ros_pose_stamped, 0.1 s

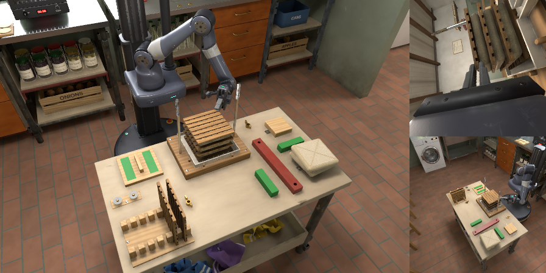R 501 189 156, 75 -66 3, 2 -2 -100, 10. Base. Camera 1467 -333 1055, -64 31 -70, 42 91 1
pose: {position: {x: 0.5015, y: 0.1891, z: 0.1564}, orientation: {x: -0.288, y: 0.635, z: -0.654, w: 0.292}}
gripper: {position: 0.0096}
base: {forward: 0.0000, left: 0.0000, turn_left: 0.000}

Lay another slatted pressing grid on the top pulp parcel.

pose: {position: {x: 0.5009, y: 0.1892, z: 0.1567}, orientation: {x: -0.289, y: 0.635, z: -0.654, w: 0.292}}
gripper: {position: 0.0196}
base: {forward: 0.0002, left: 0.0001, turn_left: 0.000}
